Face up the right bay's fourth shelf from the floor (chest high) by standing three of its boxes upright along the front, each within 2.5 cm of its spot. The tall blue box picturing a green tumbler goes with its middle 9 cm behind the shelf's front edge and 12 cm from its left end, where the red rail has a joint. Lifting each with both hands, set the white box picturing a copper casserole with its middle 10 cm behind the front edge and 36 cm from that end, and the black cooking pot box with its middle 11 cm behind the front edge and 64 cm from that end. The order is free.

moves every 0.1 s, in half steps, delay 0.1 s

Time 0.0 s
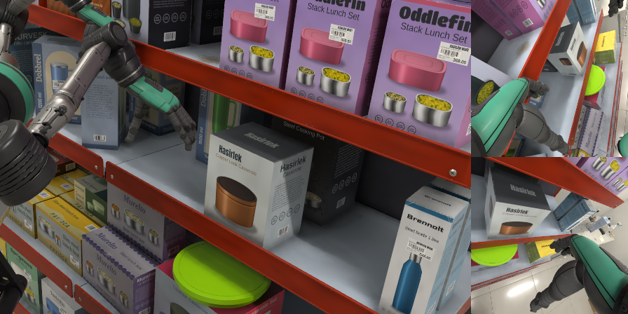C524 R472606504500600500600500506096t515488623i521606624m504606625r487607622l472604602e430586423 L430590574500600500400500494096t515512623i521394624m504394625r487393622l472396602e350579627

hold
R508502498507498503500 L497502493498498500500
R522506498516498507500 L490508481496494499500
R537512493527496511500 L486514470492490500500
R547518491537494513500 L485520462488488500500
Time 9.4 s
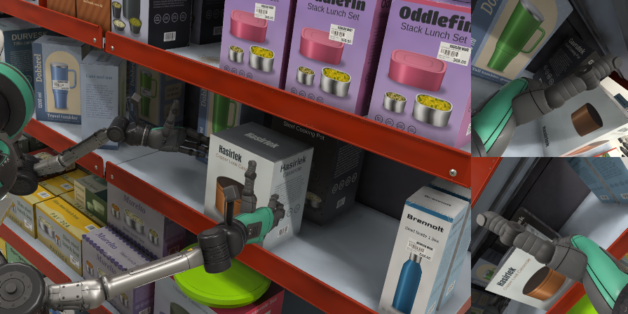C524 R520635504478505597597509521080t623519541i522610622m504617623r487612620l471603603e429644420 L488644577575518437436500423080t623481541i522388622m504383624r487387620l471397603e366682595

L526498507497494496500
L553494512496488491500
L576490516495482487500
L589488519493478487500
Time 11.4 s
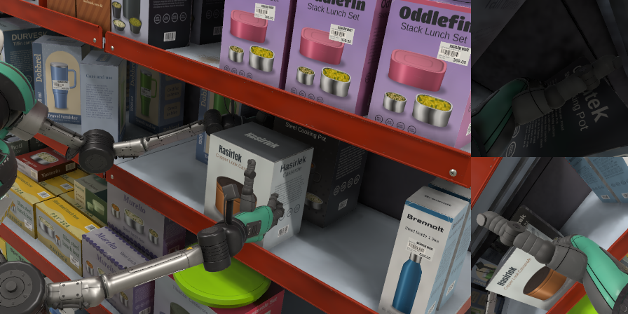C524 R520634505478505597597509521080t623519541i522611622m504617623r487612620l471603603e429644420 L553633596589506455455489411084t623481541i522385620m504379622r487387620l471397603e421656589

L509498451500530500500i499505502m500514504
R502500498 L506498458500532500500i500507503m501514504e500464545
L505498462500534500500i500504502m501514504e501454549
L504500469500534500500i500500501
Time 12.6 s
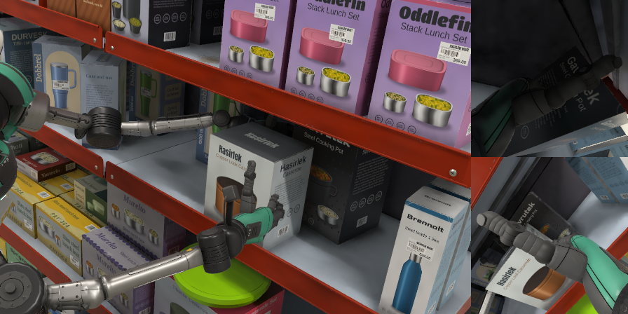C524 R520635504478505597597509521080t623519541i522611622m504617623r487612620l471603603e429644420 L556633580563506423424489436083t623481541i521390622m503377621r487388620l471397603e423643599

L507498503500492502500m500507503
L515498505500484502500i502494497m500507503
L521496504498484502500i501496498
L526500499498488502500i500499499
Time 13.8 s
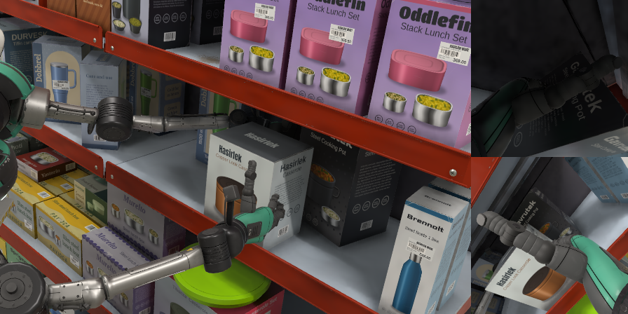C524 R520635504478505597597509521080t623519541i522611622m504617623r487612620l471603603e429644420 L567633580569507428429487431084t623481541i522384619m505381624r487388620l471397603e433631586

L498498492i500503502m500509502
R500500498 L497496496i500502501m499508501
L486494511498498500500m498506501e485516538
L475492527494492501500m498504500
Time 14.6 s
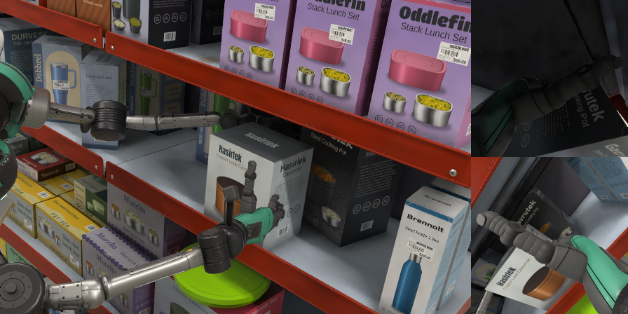C524 R520635504478505597597509521080t623519541i522611622m504617623r487612620l471603603e429644420 L560631587576501435437482425080t623481541i521387621m503386624r487388620l471397603e424641599

L460486516484468493500
L446490504485464495500
R500500498 L427492492489462496500
L412500476495464497500
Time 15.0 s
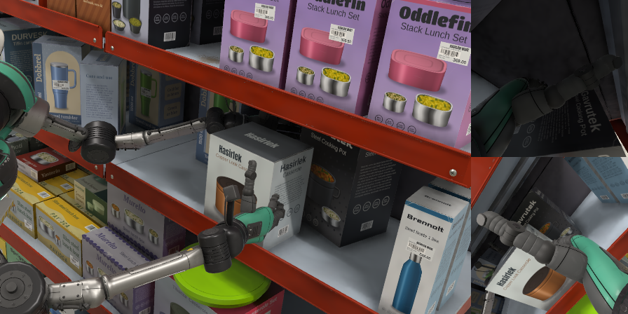C524 R520635504478505597597509521080t623519541i522611622m504617623r487612620l471603603e429644420 L551628590589493455454476414081t623481541i521387621m504383624r487388620l471397603e417659590

L405506461500470500500
L405510451504476501500e449560467
L409514442509482502500e450548481
L414516435511488504500e451538491
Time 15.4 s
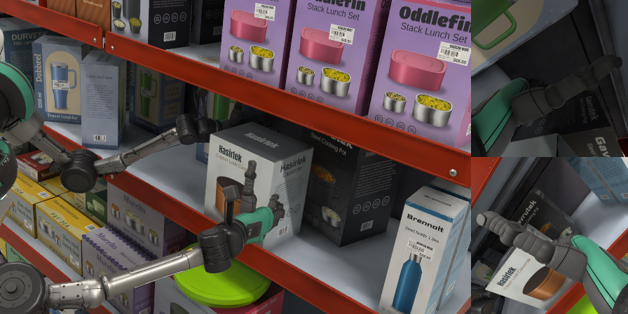C524 R520635504478505597597509521080t623519541i522611622m504617623r487612620l471603603e429644420 L531629583596493474473478406081t623481541i521387621m504383624r487388620l471397603e407673582

L417516430511492506500e457528500
L421518428512494508500e463524497
L426518423512496508500e468524484
L436516423510498508500e477516486
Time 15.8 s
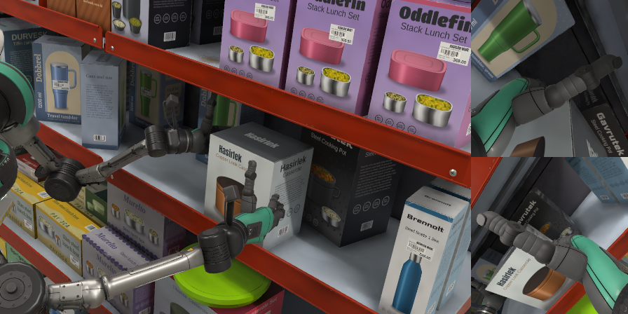C524 R520635504478505597597509521080t623519541i522611622m504617623r487612620l471603603e429644420 L513632569598499480481485403081t623481541i521387621m504383624r487388620l471397603e398679580

L448514429509500506500e490504502
L463510444507500505500e495500505
L474510462505500505500
L488506478
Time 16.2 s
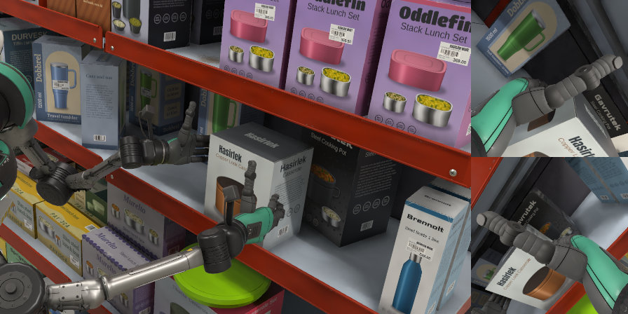C524 R520635504478505597597509521080t623519541i522611622m504617623r487612620l471603603e429644420 L502634556598504482482490402081t623481541i521387621m504383624r487388620l471397603e396680580

hold
hold
hold
R510498519 L502500498
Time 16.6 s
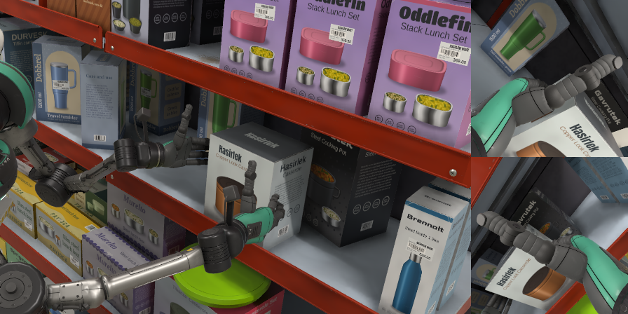C524 R520635504478505597597509521080t623519541i522611622m504617623r487612620l471603603e429644420 L501635554598505482482490402081t623481541i521387621m504383624r487388620l471397603e396680579

R521496537500502502500 L504500497
R531494553 L506498497
R536494562 L507498497
R541494563 L507498495500498500500e513494502
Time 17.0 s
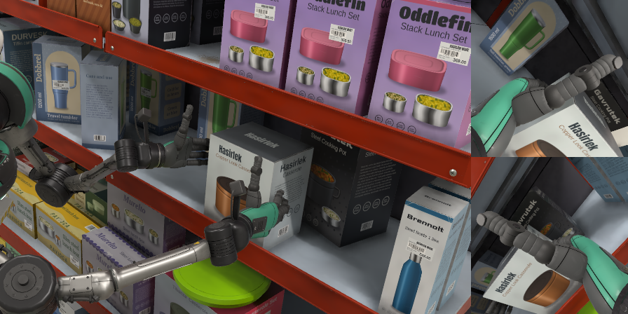C524 R525634512479504598597510521080t623519541i522611622m504617623r487613620l471603603e434642430 L502635554598505482482490402081t623481541i521387621m504383624r487388620l471397603e397679579

R541498555500502500500 L505498493500496500500e517490505
R533500545 L503498495e516490507
R523500534 L505500493500498500500e514490508
R501498526 L512498488500498500500e518490497
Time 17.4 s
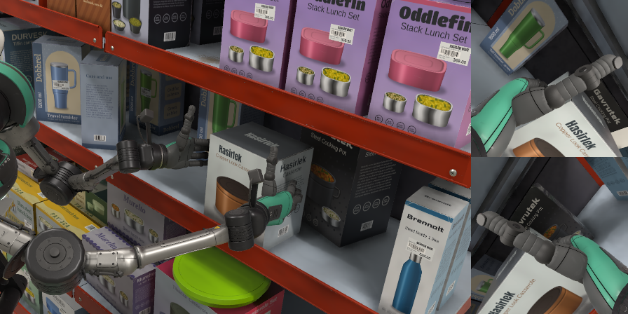C524 R532633522479504598597509521080t623519541i522611622m504617623r487613620l471603603e439639441 L503635553598505483484490402081t623481541i521387621m504383624r487388620l471397603e399678580

R482498524 L520498478
R472500524 L525498471
R470500522i500502499 L525500469
R470498526i501500500m500497502r501498501 L523498471i501504502m501504502
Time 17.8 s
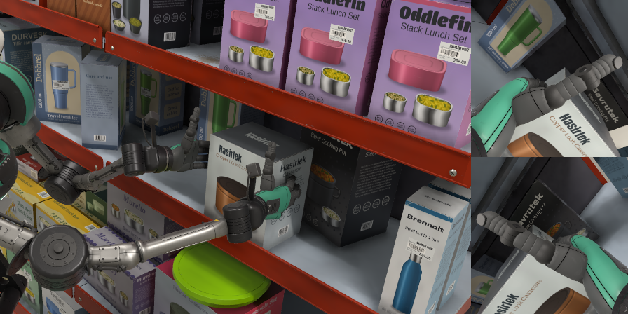C524 R530633527480504598598509519082t623519541i522614621m504619623r486614619l471603603e439640441 L507635550599505485486490401084t623481541i522384620m504381623r487386619l471397603e403676577

R473496528m500491504r501493503 L521496473i501508504m501512504r501509504
R477486527i501493503m500488505r501487505 L516486479i501509505r501513505l500499500
R477474527m500485505l500501500 L512474479l497500500e518488499
R477462527l497501500 L509464482e525480512
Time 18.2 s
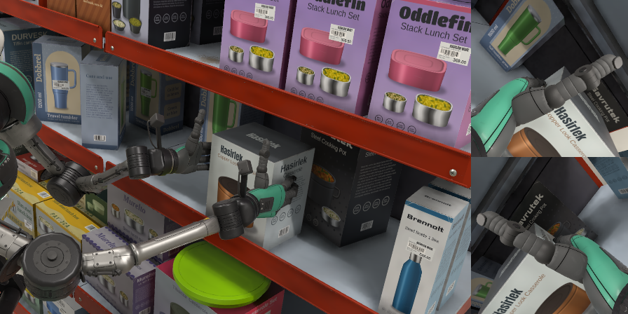C524 R529632528485505599598510514088t623519541i521620617m503624621r486619617l471603603e438640437 L510633548599507489490490401089t623481541i522380617m504376620r487380617l471396602e407674573

R475460527m501486505l498501500 L507462482l497501501e527476521
R473470528l500501500 L507472482l498503502e518482519
Rl503501500 Ll498504503
Rl503500500 Ll499505503
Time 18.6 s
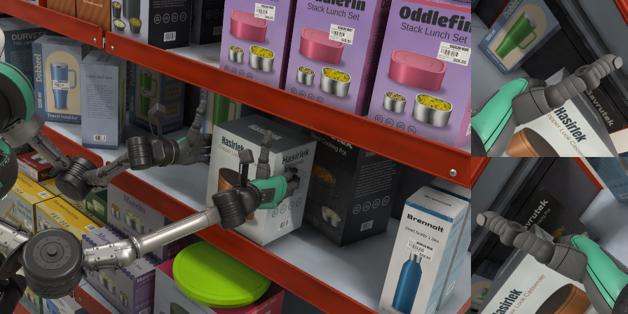C524 R529627528486506599599510514087t623519541i521619618m503623621r486618617l470604602e438638436 L509628547599507490490490401088t623481541i522380618m504376621r487381617l468397603e411671575

hold
Ll501504502
Rl501500500 Ll502503502
Ll502502501
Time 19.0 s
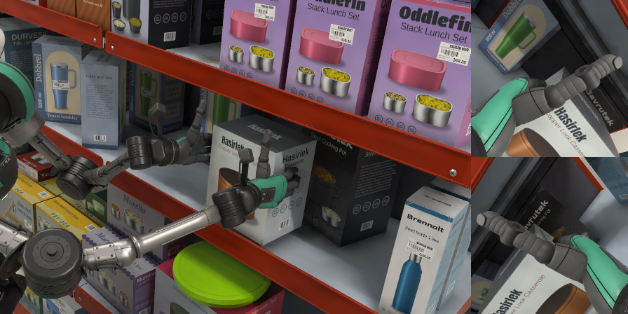C524 R529627528486506599599510514087t623519541i521619618m503623621r486618617l471604602e438638436 L510628547599507490490490401088t623481541i521380618m503377621r486381617l467398603e411671575

Ll502502501
R472494532 L506494487l501500500
R458494545504484499500e502500508 L491494498499510496500l500498499
R440492560504482499500e501502506 L474496513499508496500l499498499
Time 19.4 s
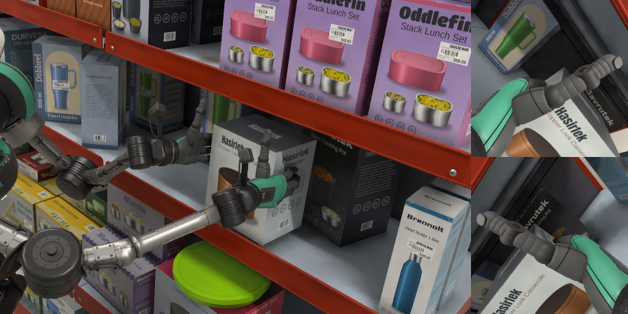C524 R529627528486505599599510514087t623519541i521619618m503623621r486618617l471604602e438637435 L509628548599507490490490401088t623481541i522381618m504377621r487382617l469397603e410671576

R423490574502480500500 L459496528501506496500l498498499
R414492580502478502500 L450496536501506496500l499499500
R410492583502478502500 L448496538500504498500l502499500
R410494583502478500500 L448496538500504498500l504500500e460512544
